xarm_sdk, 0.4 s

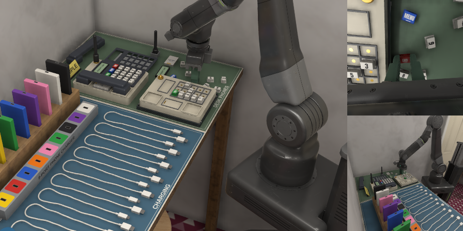R 455 -53 18, 0 0 -100, 53 -85 0, 18. Base. Camera -466 1027 1013, 53 -57 -63, -71 -70 3
arm.set_servo_cartesian([454.7, -52.8, 18.3, -179.9, 0.2, 31.8])
arm.set_gripper_position(141)
base.move(0.0, 0.0, 0.0)

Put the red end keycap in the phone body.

arm.set_servo_cartesian([454.6, -39.5, 64.9, -179.9, 0.2, 29.8])
arm.set_gripper_position(118)
base.move(-0.2, 0.0, 0.0)
